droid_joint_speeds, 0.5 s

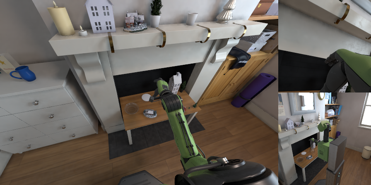R joints 10 18 131 -72 39, 557 -232 453, 59 11 -80, 76 -41 50, 96, tips 15 -12 123, 21 105 124, 4 106 125, -12 107 122. Torso joints 601. Base. Head -14 45. Camera 129 -20 889, 69 -17 -70, -25 -97 0

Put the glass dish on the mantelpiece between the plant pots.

[0.00, 0.00, 0.00, 0.01, 0.00, 0.00, 0.000, 0.000, 0.000, 0.000, 0.000, 0.000, 0.000, 0.000, 0.000, 0.000, 0.000, 0.000, -0.089, 0.000, 0.000, 0.000, 0.00, 0.00]
